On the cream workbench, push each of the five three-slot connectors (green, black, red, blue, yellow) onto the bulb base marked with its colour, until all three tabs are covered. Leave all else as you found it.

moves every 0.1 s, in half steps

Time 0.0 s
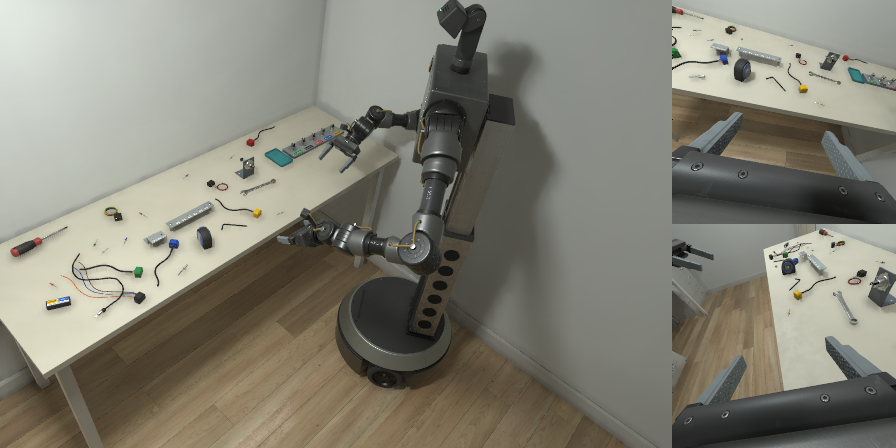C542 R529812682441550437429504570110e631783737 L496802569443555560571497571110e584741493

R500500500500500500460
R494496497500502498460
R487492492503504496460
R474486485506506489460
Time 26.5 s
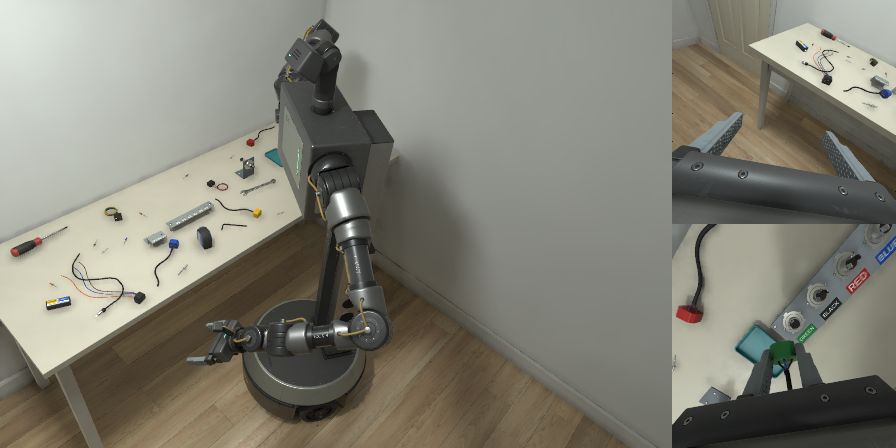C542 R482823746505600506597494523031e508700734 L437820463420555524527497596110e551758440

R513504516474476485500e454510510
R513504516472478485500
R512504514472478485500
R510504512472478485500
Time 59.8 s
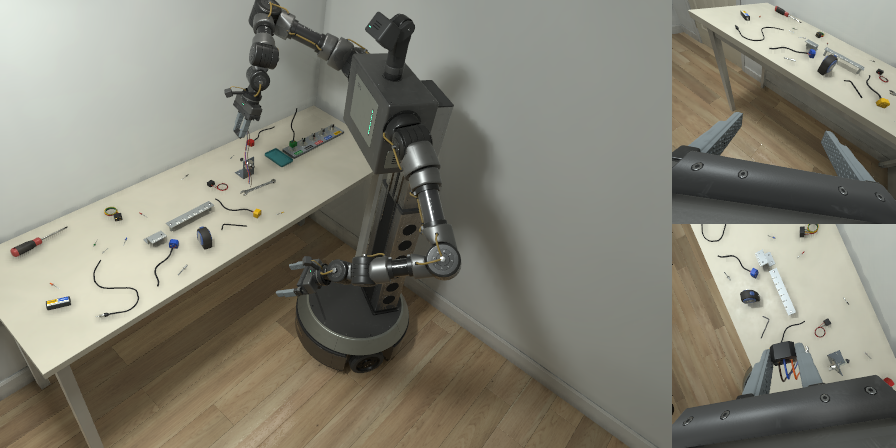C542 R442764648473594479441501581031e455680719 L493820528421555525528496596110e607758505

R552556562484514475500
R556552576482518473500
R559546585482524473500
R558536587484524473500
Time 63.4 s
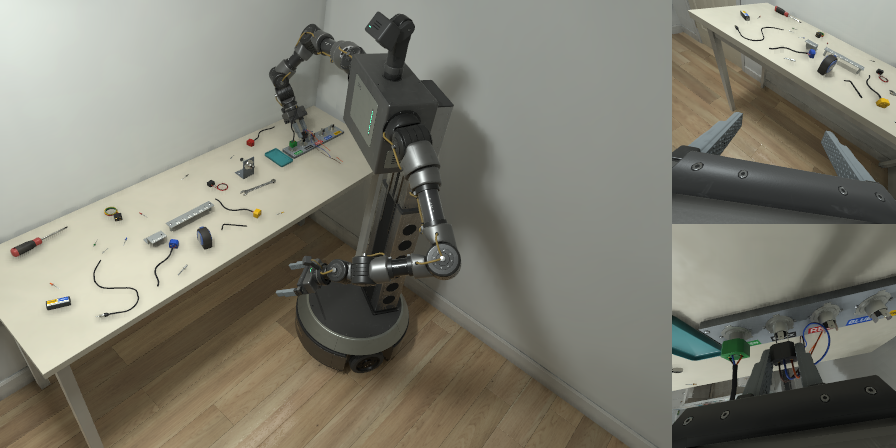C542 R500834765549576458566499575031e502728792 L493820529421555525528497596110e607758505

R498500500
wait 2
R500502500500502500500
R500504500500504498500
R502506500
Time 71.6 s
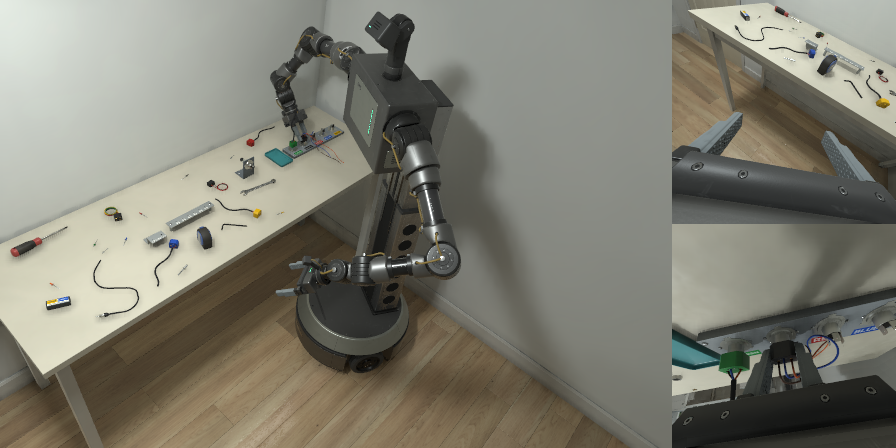C542 R500839765547577458567500575031e502731791 L493820529421555525528497596110e607758505

hold
hold
R500496500500500500523
R500498500
R500500500502500502500
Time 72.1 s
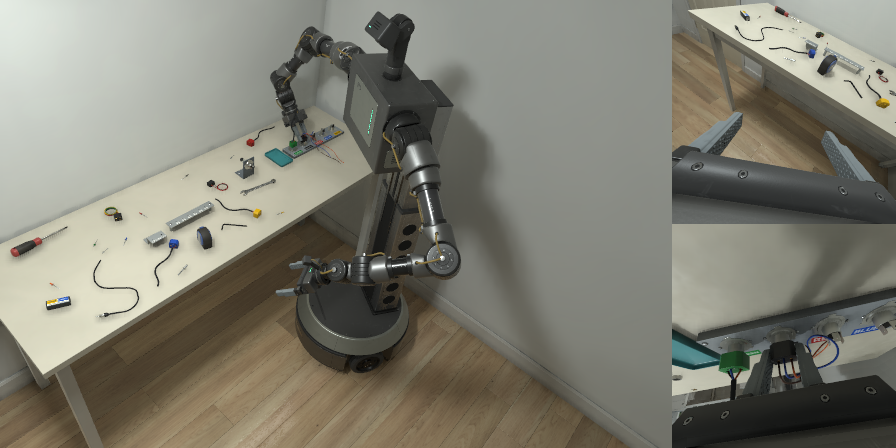C542 R500839765547577458567500575031e502731791 L493820529421555525528497596110e607758505

hold
R500500500500500500500
hold
hold
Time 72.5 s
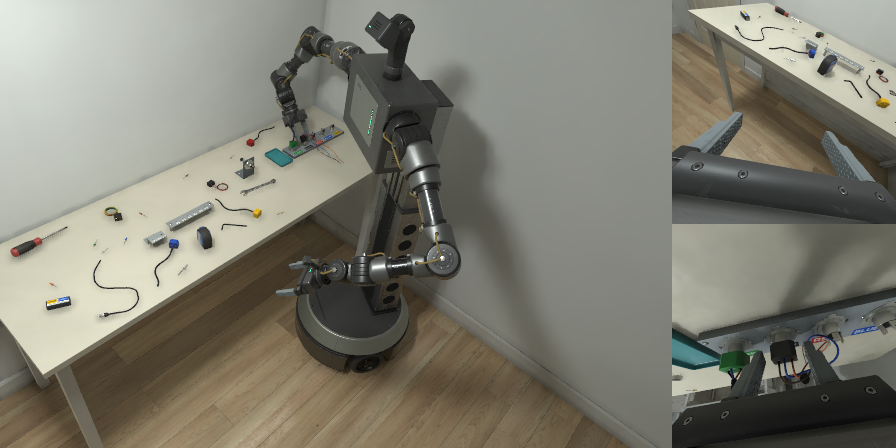C542 R500839765547578458567500575054e502730791 L493820529421555525528497596110e607758505

hold
hold
R497492504
R492484509
R485470518
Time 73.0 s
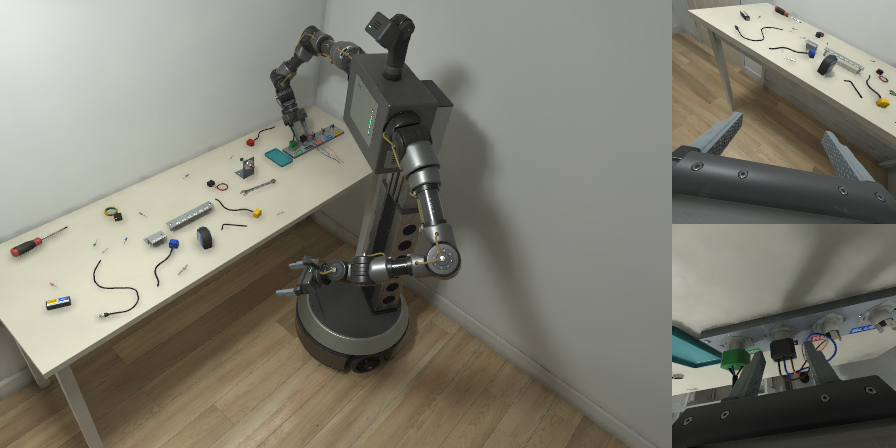C542 R499837765547578458567500574054e502730791 L493820529421555525528497596110e607758505

R483462526500500500474
R505466541
R532476552
R546486550
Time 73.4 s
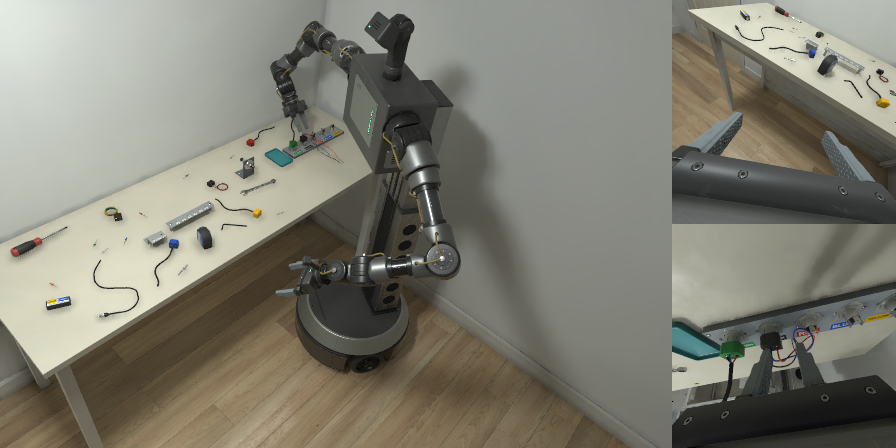C542 R501830773547578458567500574028e505725794 L493820529421555525528497596110e607758505

R546492542
R535498520
R522504500
R509504493
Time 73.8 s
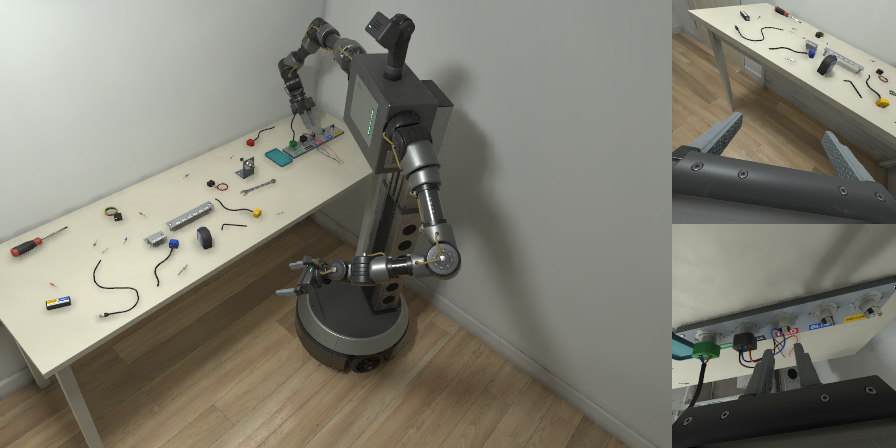C542 R508830778547578458567500575028e509722796 L493820529421555525528497596110e607758505

hold
hold
hold
hold
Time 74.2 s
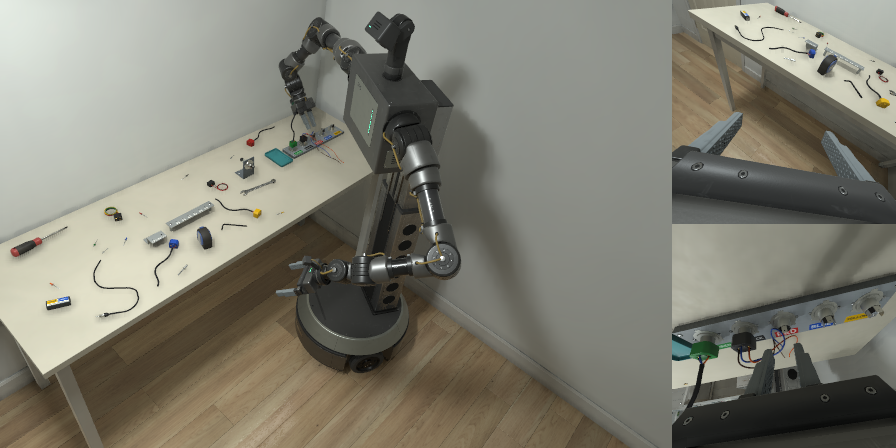C542 R509830778547578458567500575028e509722796 L493820529421555525528497596110e607758505

R505504497500500500488
R509510493
R516518491
R518522489
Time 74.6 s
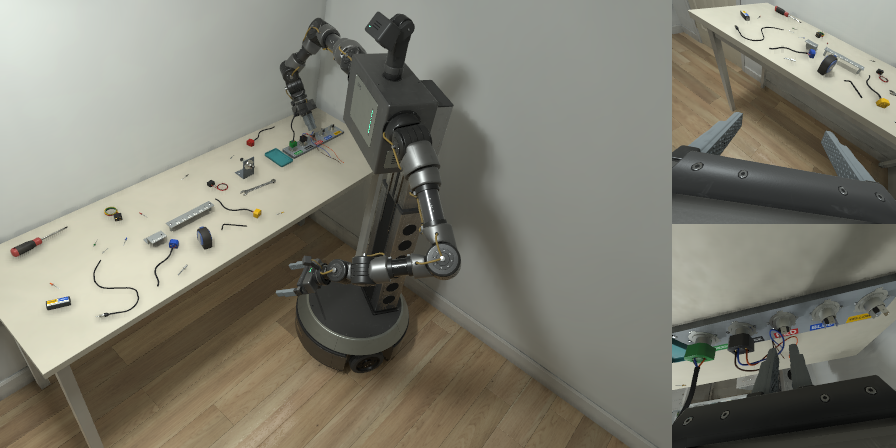C542 R510832777547578458567500575016e509723796 L493820529421555525528497596110e607758505

R514520488
R510514491
hold
hold
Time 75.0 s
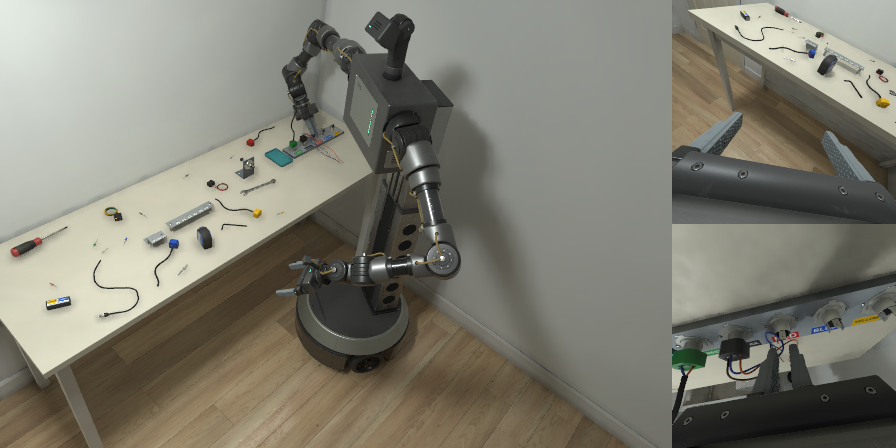C542 R513835775547578458567500575016e509724795 L493820529421555525528497596110e607758505

hold
R500500500500500500484
hold
hold
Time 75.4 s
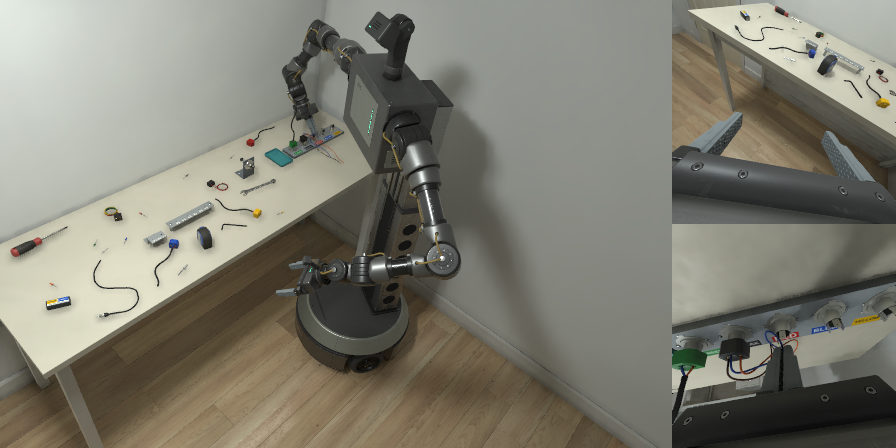C542 R513835775547578458567500575001e509724795 L493820529421555525528497596110e607758505

hold
hold
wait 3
R500490498
R501478496
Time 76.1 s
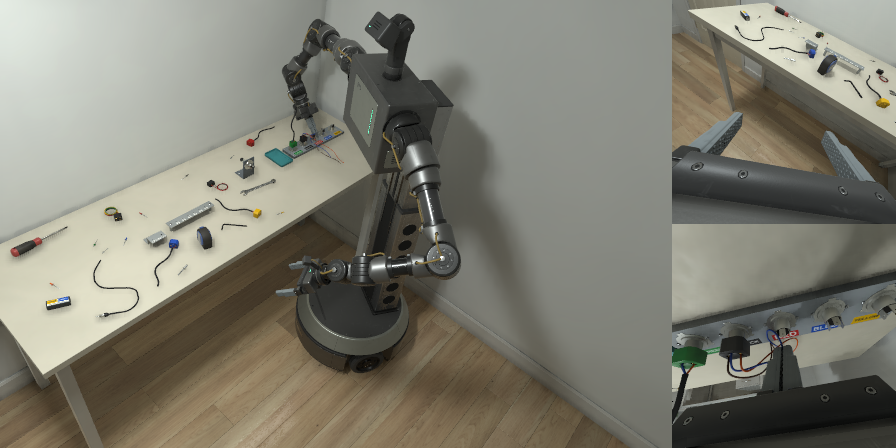C542 R513834775547578458567500575001e509723796 L493820529421555525528497596110e607758505

R502464490
R507460481
R515470462
R522488445
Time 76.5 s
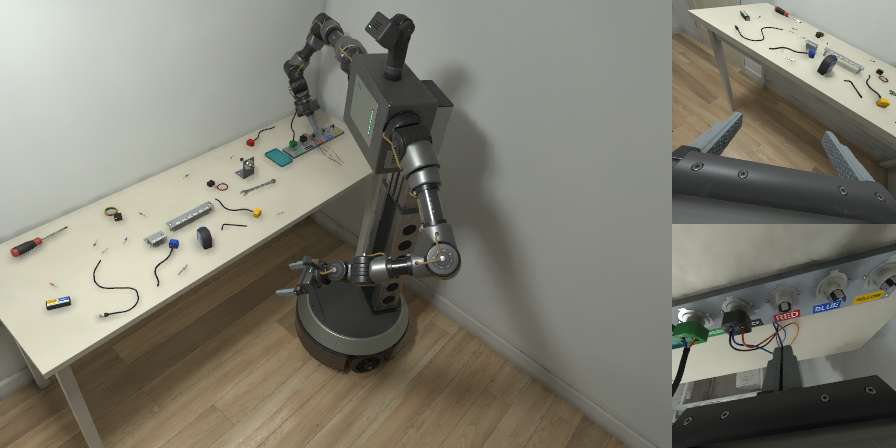C542 R515827769547578458567500575001e513717797 L493820529421555525528497596110e607758505

R520512443
R515528450
R508528465
R504520476
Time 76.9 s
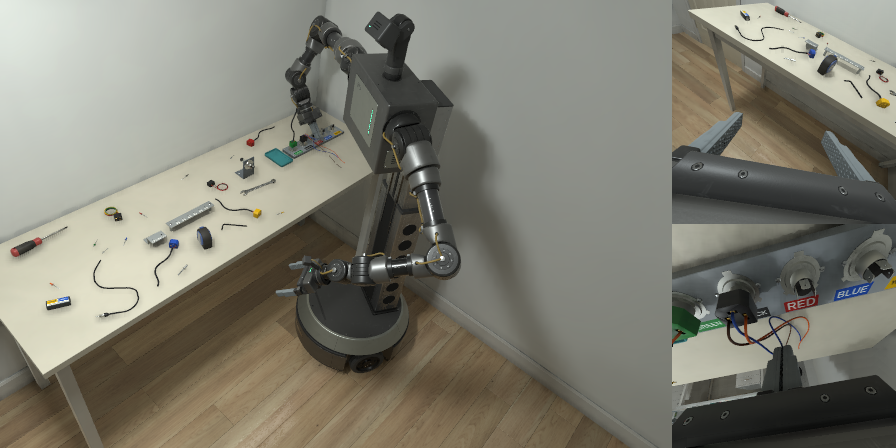C542 R517832760547578458567500575001e511720797 L493820529421555525528497596110e607758505

R504510489
hold
hold
hold
R502500498500500500519
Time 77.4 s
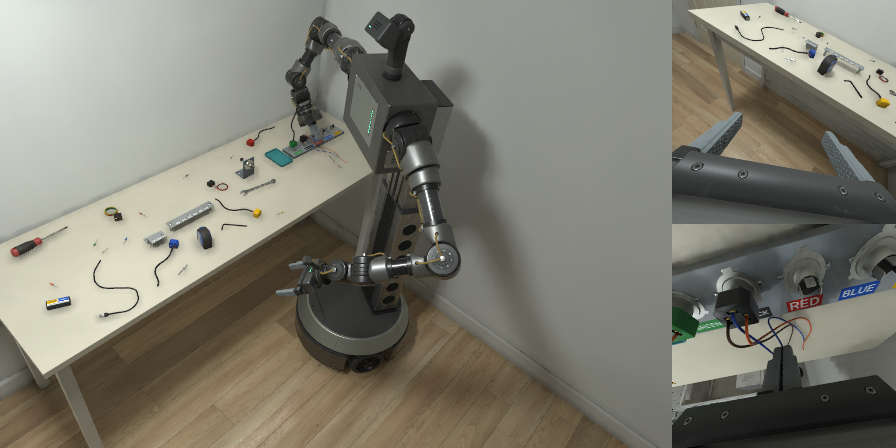C542 R517833759547578458567500574001e511721796 L493820529421555525528497596110e607758505

hold
R502500500
hold
hold
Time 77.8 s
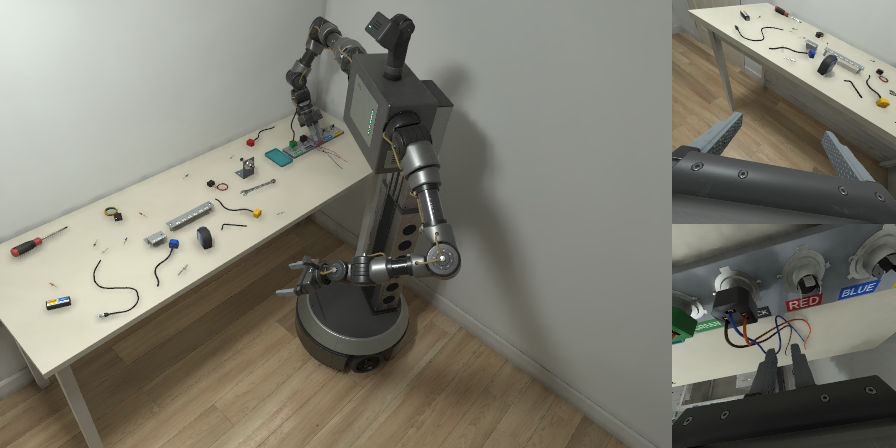C542 R518833759547578458567500574020e511721796 L493820529421555525528497596110e607758505

hold
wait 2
R495490503500500500534
R490476509
R481458517500498502500
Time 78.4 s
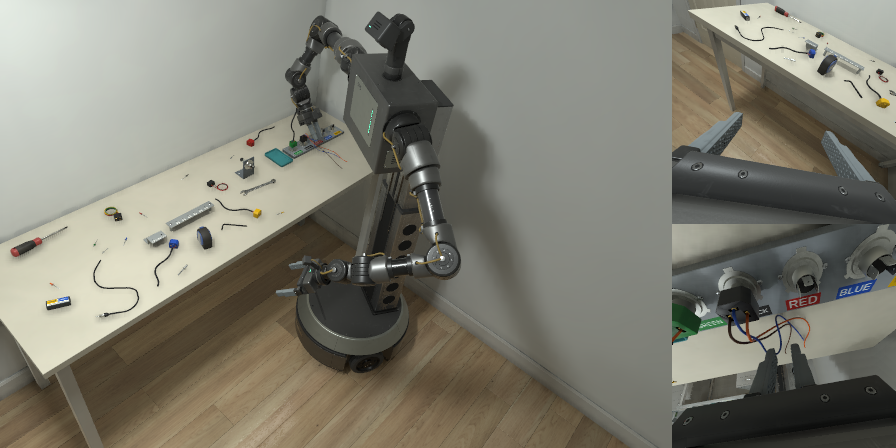C542 R517831759547578458567500574022e511719797 L493820529421555525528497596110e607758505

R473446526499496504500
R464456534503488509500
R461474540507478517500
R458490542508474522500
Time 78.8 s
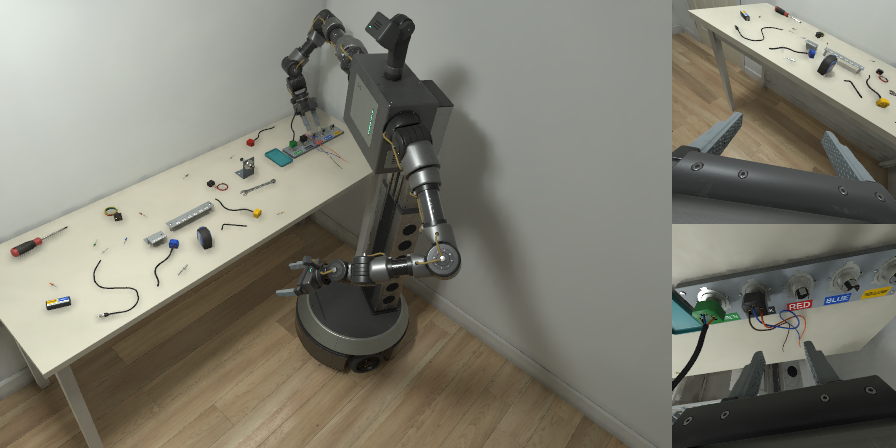C542 R510822766544582464560503580054e515713798 L493820529421555525528497596110e607758505

R461498538508472524500
R462502532506470523500
R463502526506470523500e508500503
R464502522506470523500
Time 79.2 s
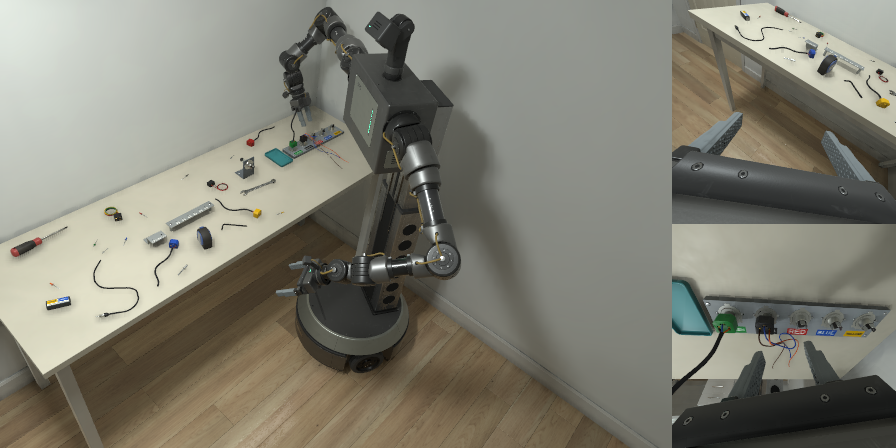C542 R501822774536591477540507591054e516712799 L493820529421555525528497596110e607759504

R464504518507470521500
R465506514508470522500
R464508510507468521500
R464506506507468521500
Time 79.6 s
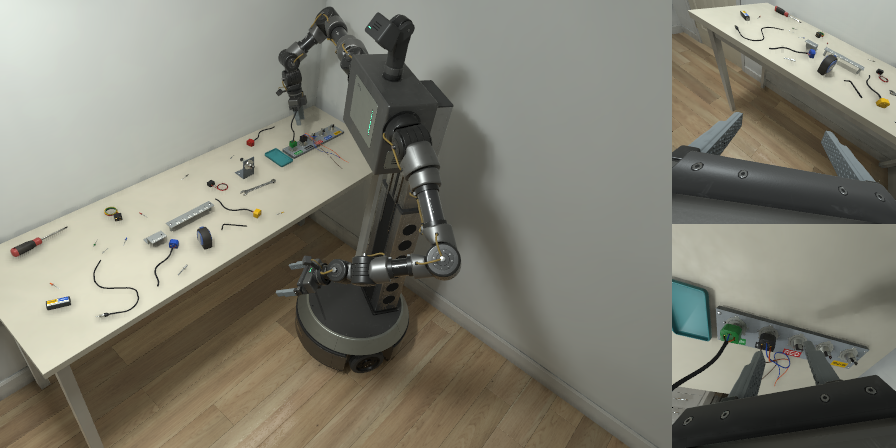C542 R494823777525596489517507598054e517711799 L493820529421555525528497596110e607759504

R463506504507468521500
R462506500505468519500
R460508495505468517500
R459508491505468517500
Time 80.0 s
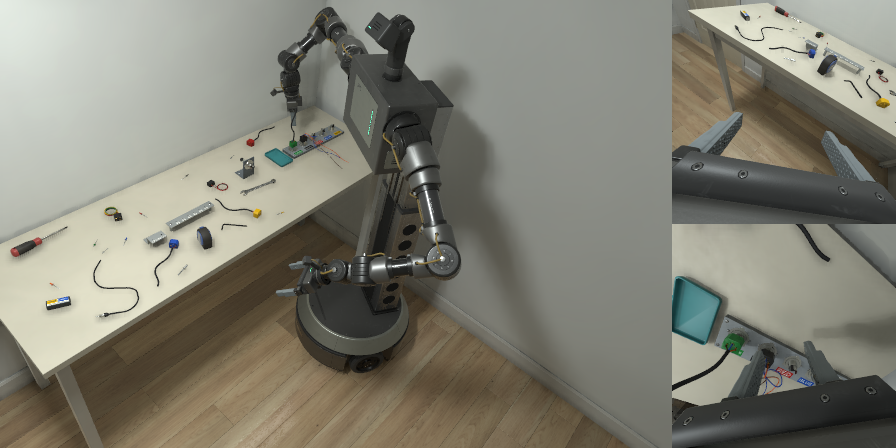C542 R486824777513599497493504600054e516712799 L493820529421555525528497596110e607759504

R457508489503466517500
R456508484503466517500
R455508480504466515500
R449508475502464514500
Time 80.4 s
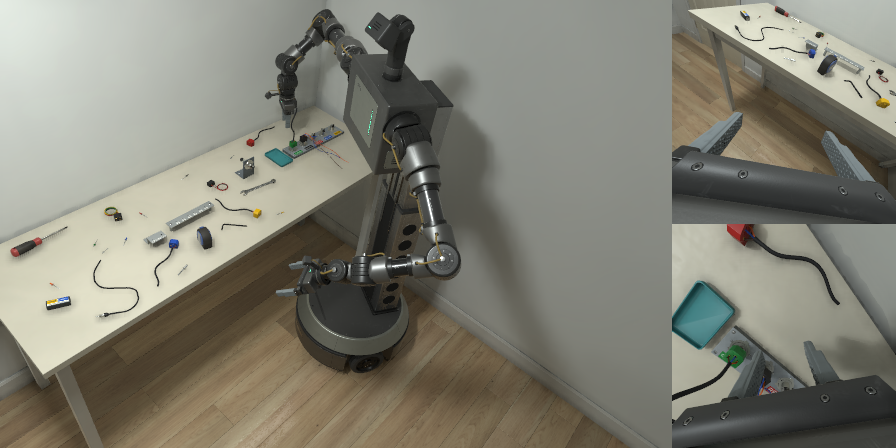C542 R476826774501600502468499595054e513715798 L493820529421555525528497596110e607759504

R445508475500464512500
R444508472500464512500
R441508468498464512500
R437508463496464510500
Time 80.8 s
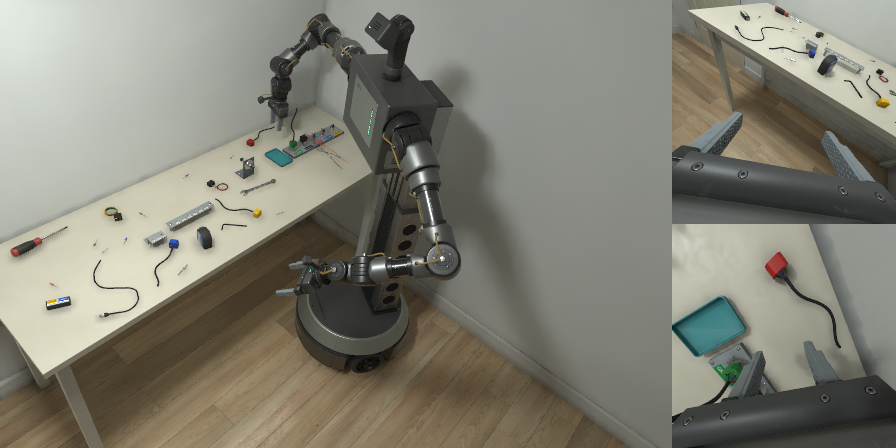C542 R464828768492600500444495583054e508719796 L493820529421555525528497596110e607759504

R431508462495464507500e463522481
R428510459493462505500e454526474
R426510459493464505500e452526472
R428512459491466503500
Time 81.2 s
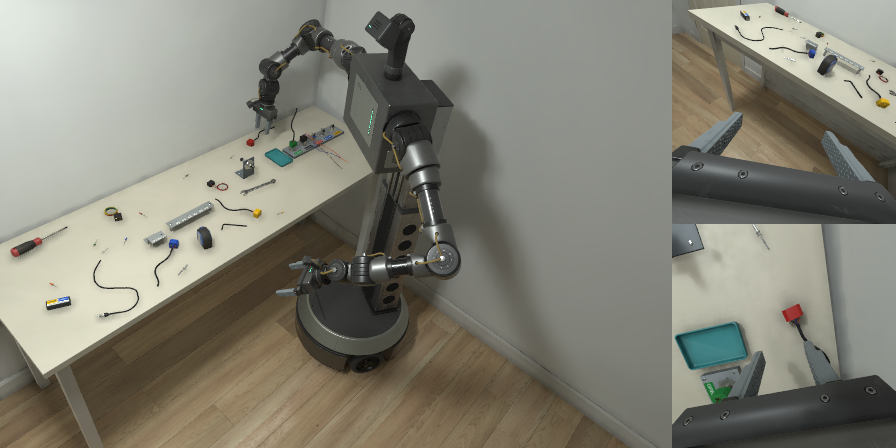C542 R449830760489599493424496565054e499725791 L493820529421555525528497596110e607758505

R431512466490470500500
R449518477490478498500
R467522488494486499500
R487520496
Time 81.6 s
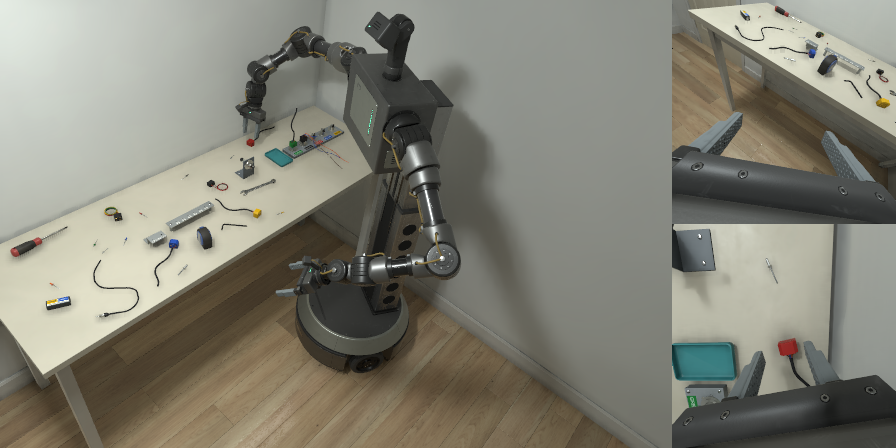C542 R438834755491598485414500551054e491730785 L493820529421555525528497596110e607758505

R498514500500498500500
R502508500
hold
hold
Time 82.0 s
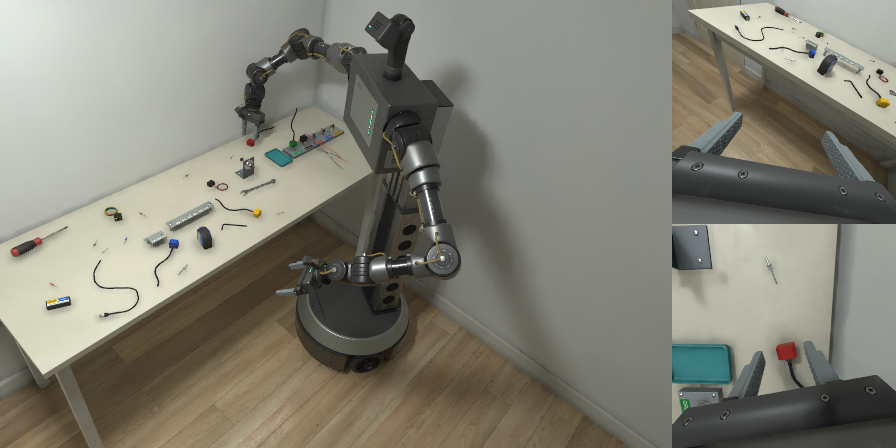C542 R437836754491598485413500550054e490731784 L493820529421555525528497596110e607758505

hold
hold
R501508504
R503520507
R505536509
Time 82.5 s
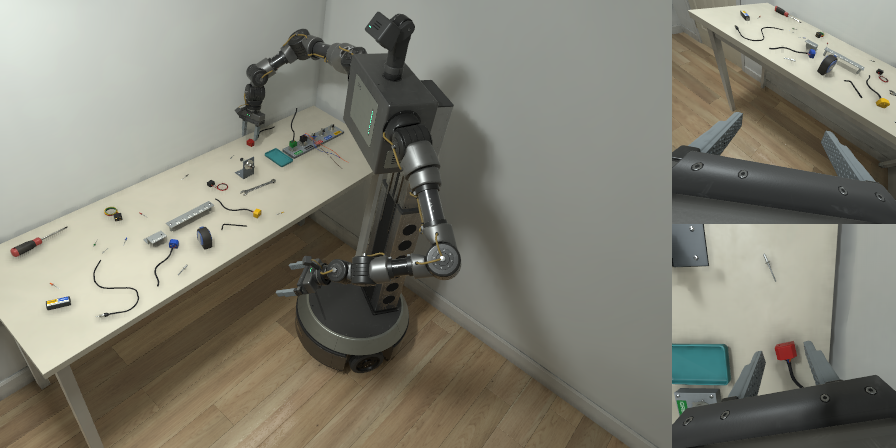C542 R438838755492599485413500550054e490732783 L493820529421555525528497596110e607758505

R504544511500502502500
R505540509
R503526505
R502512502
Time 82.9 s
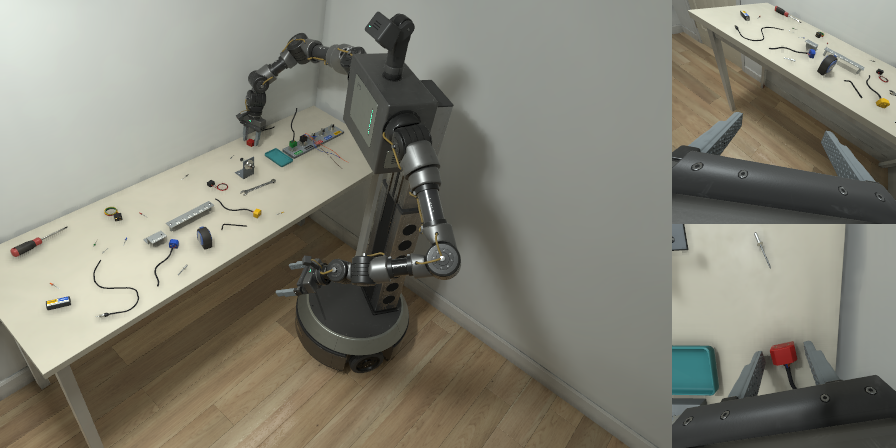C542 R439846757491598485414500551054e489736782 L493820529421555525528497596110e607758505

hold
hold
R500500500500500500460
R500500500500500500460
R500500500500500500460
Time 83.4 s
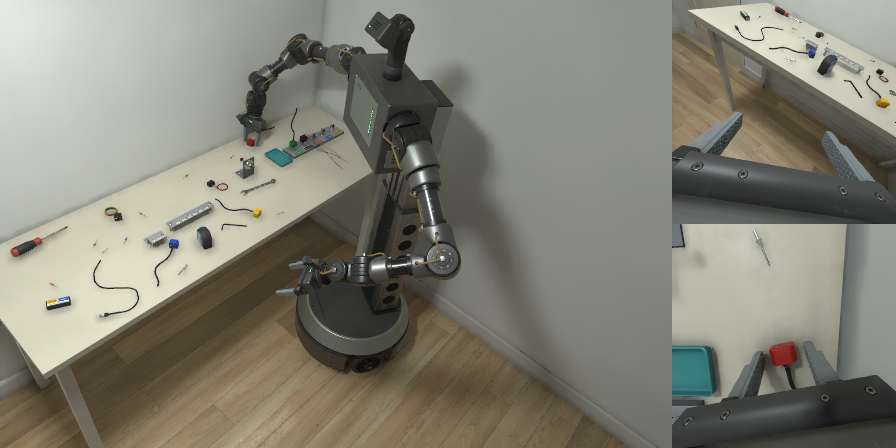C542 R439846757491598485414500551048e489736782 L493820529421555525528497596110e607758505

hold
R500500500500500500460
hold
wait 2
R502492498
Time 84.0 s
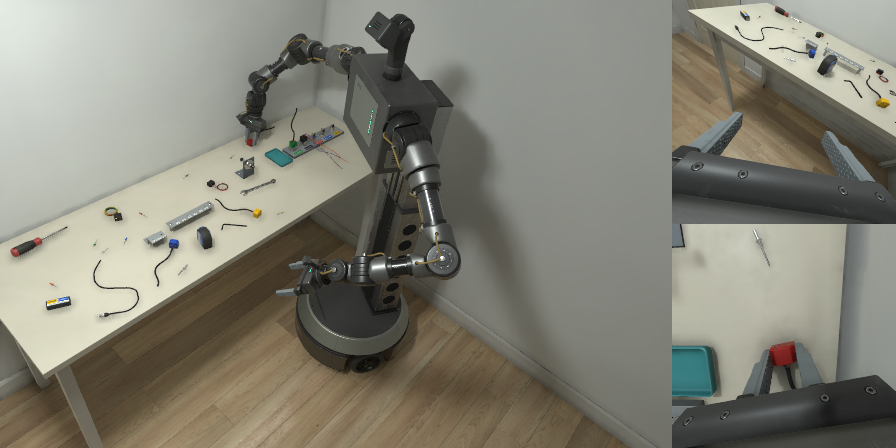C542 R439846757491598485414500551031e489737782 L493820529421555525528497596110e607758505

R505484497
R516484487
R529488472
R538498466
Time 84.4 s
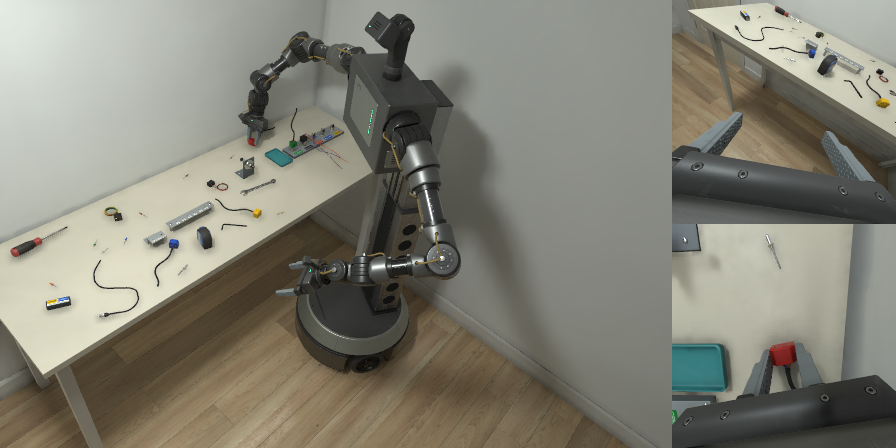C542 R442844754491598485414499551031e491734784 L493820529421555525528497596110e607758505

R536506470
R524514480
R510514491500500500510
R502510498
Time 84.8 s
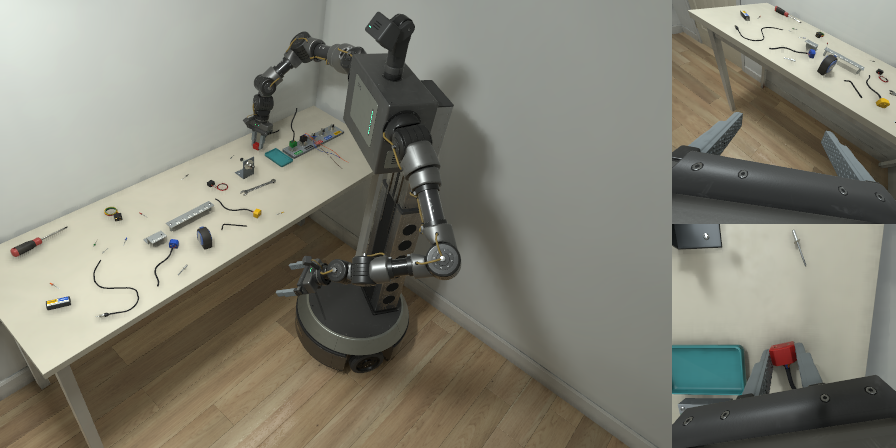C542 R447846749491598485414499551031e492735784 L493820529421555525528497596110e607758505

R500504500
hold
hold
hold
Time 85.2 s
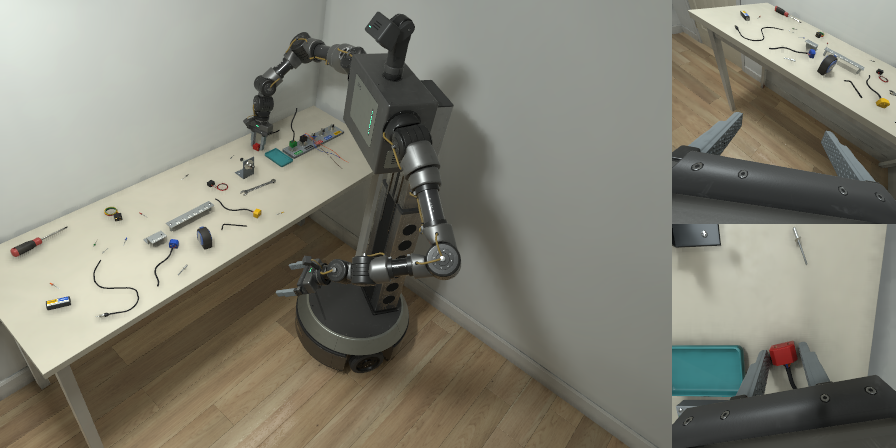C542 R447846749491598485414499551041e492736784 L493820529421555525528497596110e607758505

R500500500496500501500
R500500500491500505500
R500500500485500508500
R498500498478500512500
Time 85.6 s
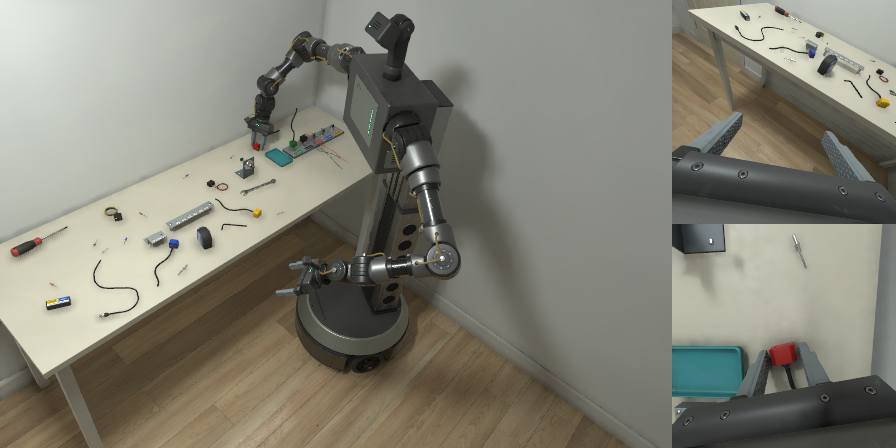C542 R447846749487596477414500551041e494735786 L493820529421555525528497596110e607758505

R500500498473500516500
R500500500468500519500
R498500498466500519500
R498498500466500521500
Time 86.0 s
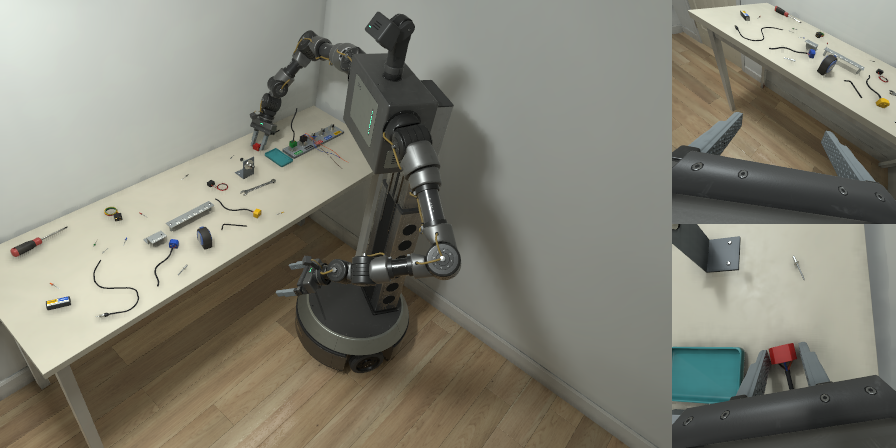C542 R446846749474586456414500551041e500735789 L493820529421555525528497596110e607758505

R500498498466500521500
R500498500468500519500
R500500498471500517500
R500500500473500516500
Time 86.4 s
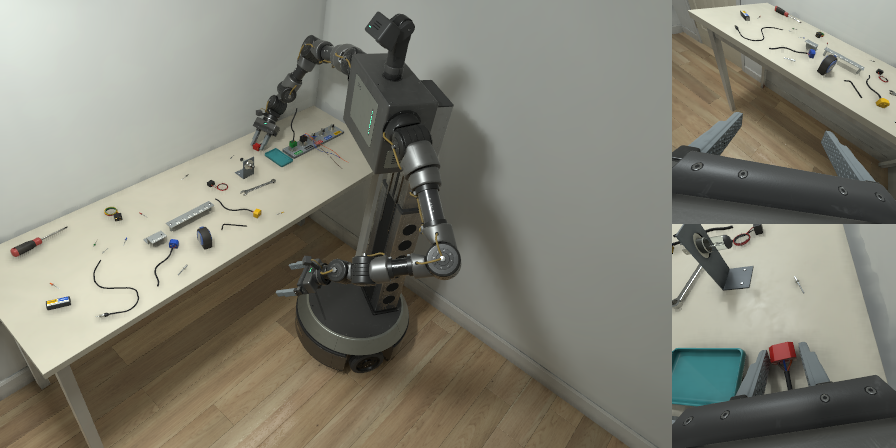C542 R446846749464571439414500551041e504739790 L493820529421555525528497596110e607758505

R502500500480500511500
R502498500489500506500
R500498500495500503500
hold
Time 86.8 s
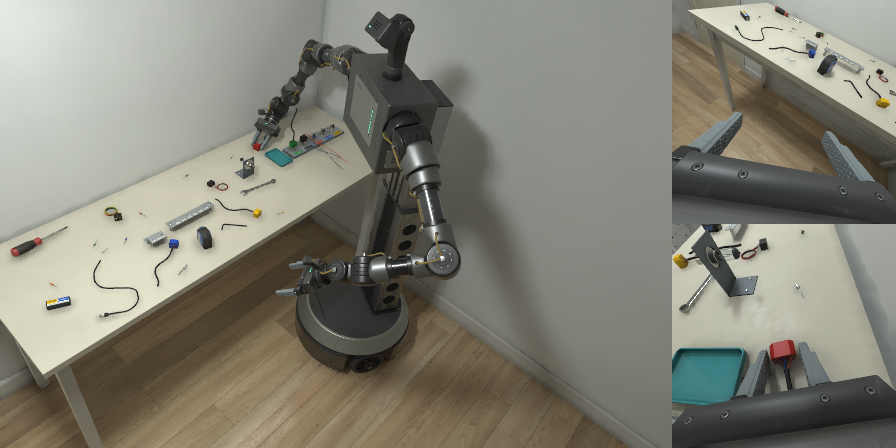C542 R447846749461564434414500550041e505743789 L493820529421555525528497596110e607758505

hold
R500500500500500500460
hold
hold
hold
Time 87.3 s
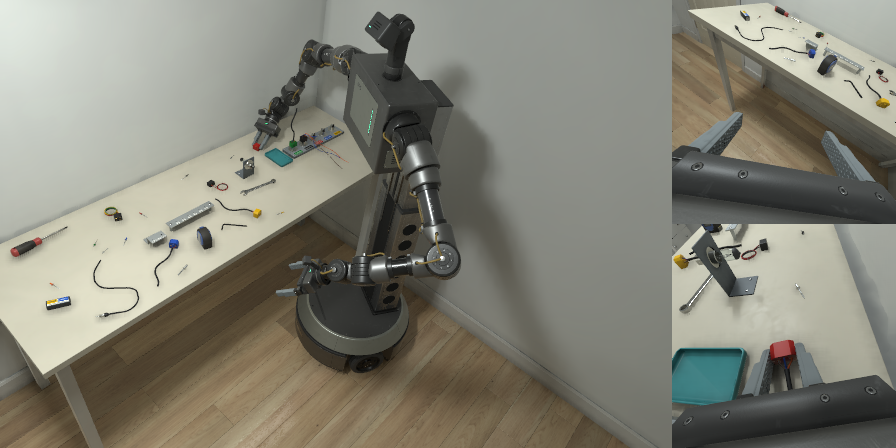C542 R447846749461564434414500550031e505743789 L493820529421555525528497596110e607758505

hold
hold
R500488498
R500472498
R500448502
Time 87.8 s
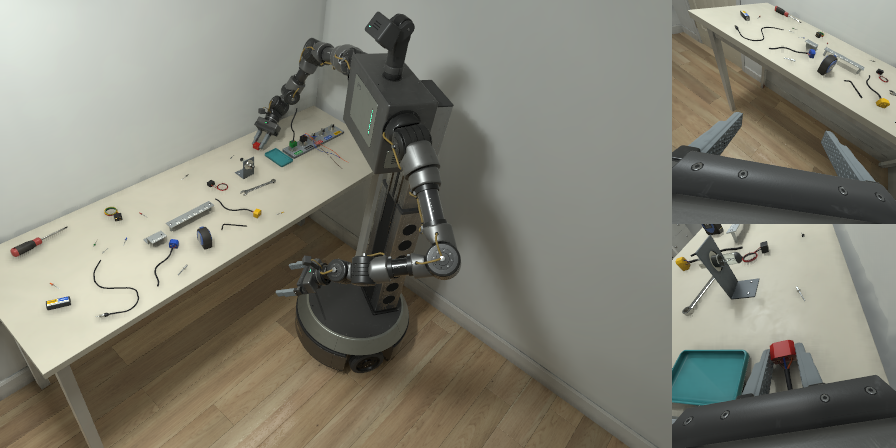C542 R447843749461564434414500551031e506741790 L493820529421555525528497596110e607758505

R502430502500502498500
R503434509508510491500
R508452514513520484500
R513466518516524478500
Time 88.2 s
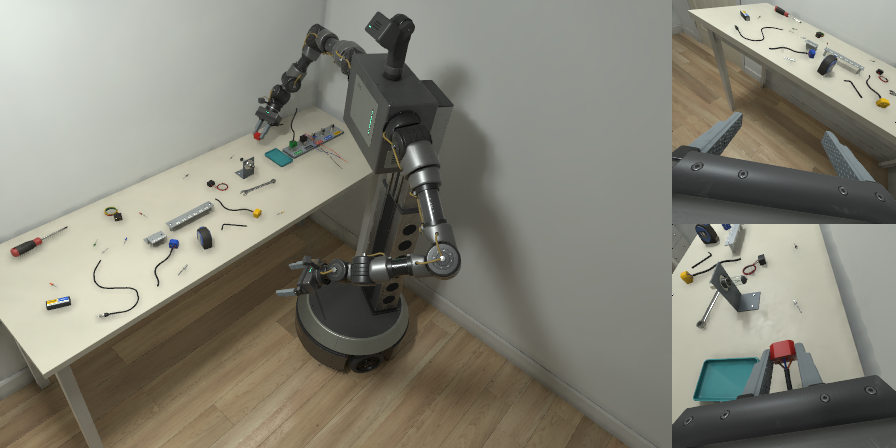C542 R447831750460570440418502557031e509727795 L493820529421555525528497596110e607758505

R516474523518526479500
R520478528518528479500
R526482529518528479500
R530482529517528481500
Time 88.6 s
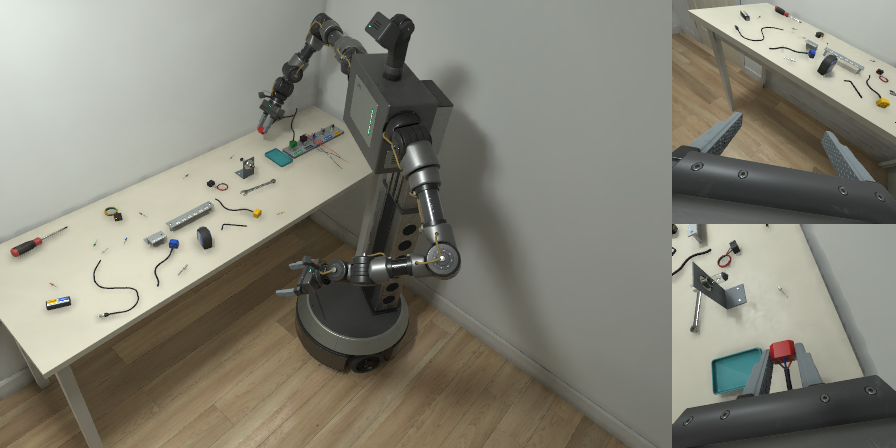C542 R452826756462582458432506573031e512716797 L493820529421555525528497596110e607758505

R531484530516528480500
R535486532514530480500
R537486533514530480500
R543488534514532478500
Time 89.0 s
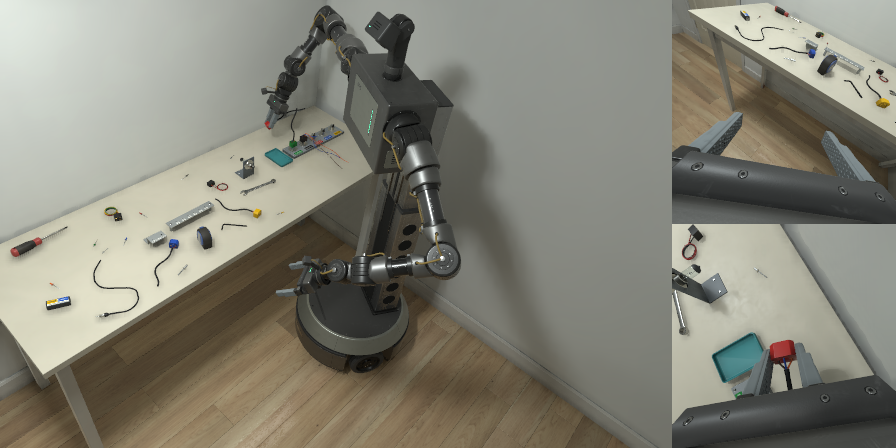C542 R459823762467591475451506587031e516709799 L493820529421555525528497596110e607758505

R546490530512530478500
R548490530508530479500
R550492531506532479500
R552494529504532476500
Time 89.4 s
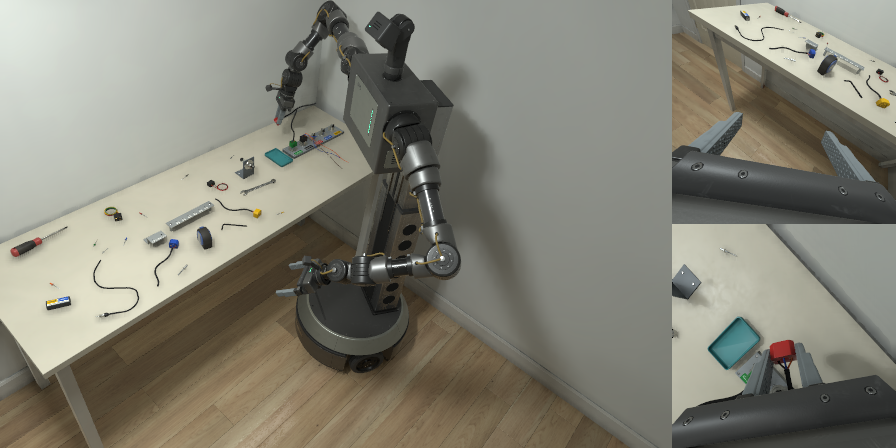C542 R469821769478597487473506596031e518704799 L493820529421555525528497596110e607758505

R553496525502532476500e510494502
R551496525502530476500
R551498523500530476500
R552500519496530475500
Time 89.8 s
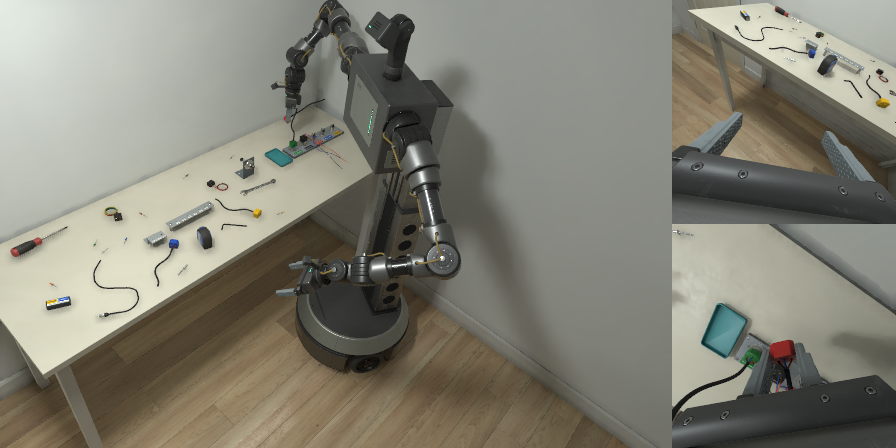C542 R481820774493599492497508600031e520702799 L493820529421555525528497596110e607758505

R548502516496530475500
R548504514494530475500
R549504512494528475500
R547504510493526472500
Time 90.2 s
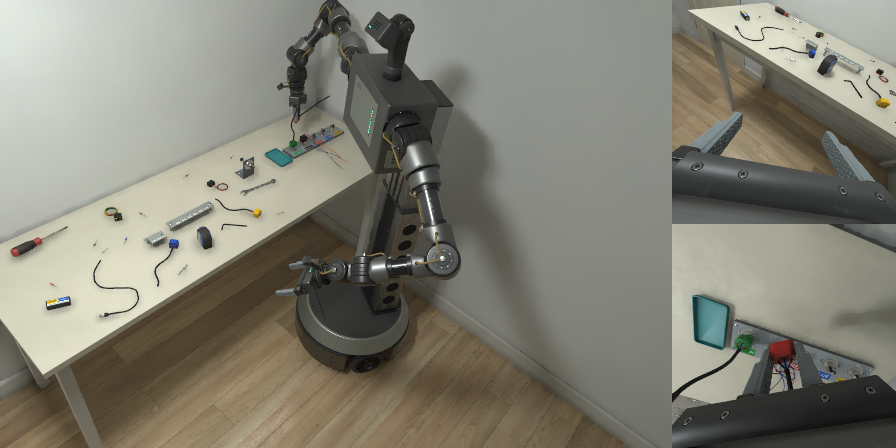C542 R491820777508599487521511597031e520702799 L493820529421555525528497596110e607758505

R543506507493526472500
R540508505493526472500
R540510503493526472500
R538510502491526472500
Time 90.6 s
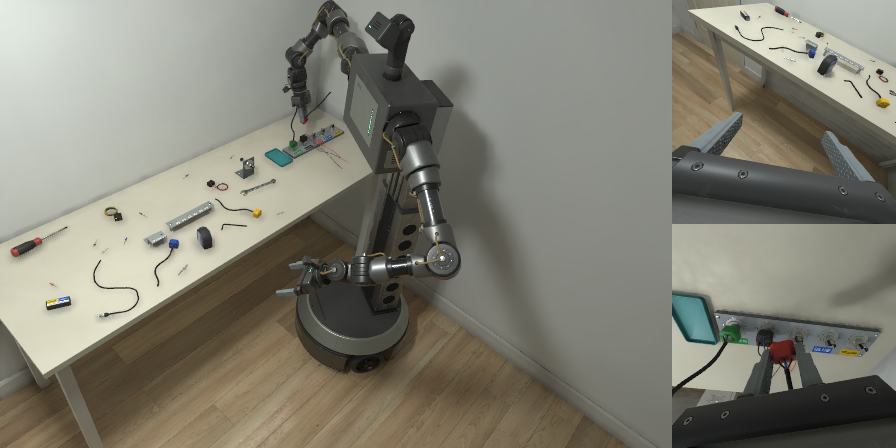C542 R500822778525594478541510591031e518705799 L493820529421555525528497596110e607758505

R538512502491526470500
R535514500491524470500
R533516497491522470500
R529520495493520470500
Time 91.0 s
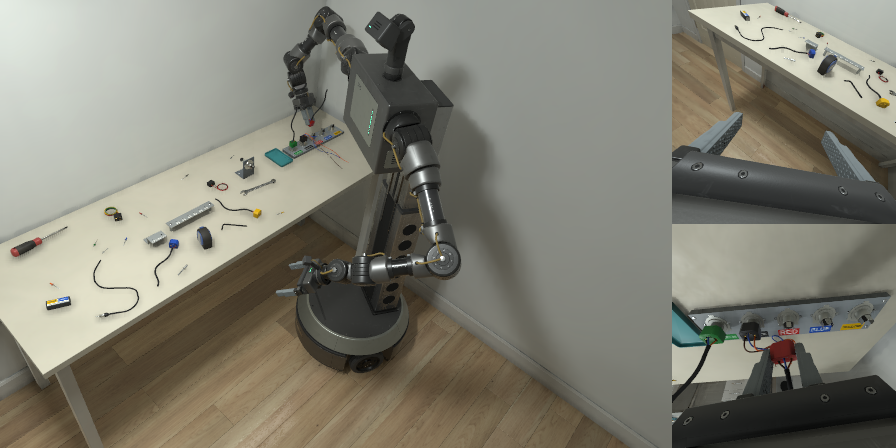C542 R508825778539585466559505581031e514712798 L493820529421555525528497596110e607758505

R525524494493518472500
R517530495495514481500
R511534498498508489500
R506530499499502494500
